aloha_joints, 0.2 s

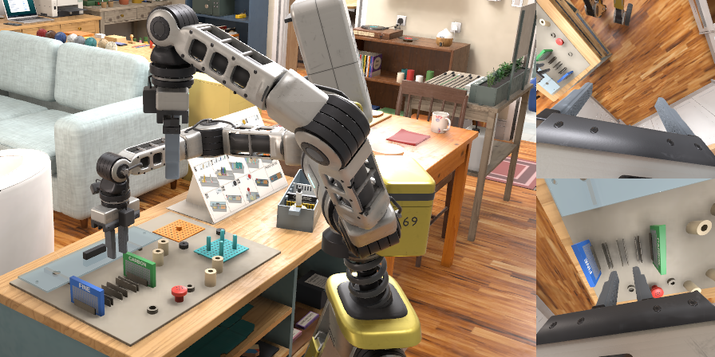R joints 82 35 -86 78 -96 88 83, 526 -195 127, -1 0 -100, -65 -76 0, 26. L joints 154 36 -123 77 -44 111 -145, 392 242 512, 0 0 -100, 0 100 0, 110. Torso joints 446. Base. Camera 382 1289 878, -13 -93 -35, -99 12 5
[2.694, 0.623, -2.143, 1.346, -0.772, 1.944, -2.529, 1.00, 1.438, 0.612, -1.507, 1.362, -1.668, 1.540, 1.453, 0.24, 0.446, 0.000, 0.000, 0.000]

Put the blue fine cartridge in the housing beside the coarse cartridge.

[2.693, 0.623, -2.143, 1.346, -0.772, 1.945, -2.529, 1.00, 1.442, 0.428, -1.508, 1.109, -1.680, 1.524, 1.401, 0.24, 0.446, 0.000, 0.000, 0.000]
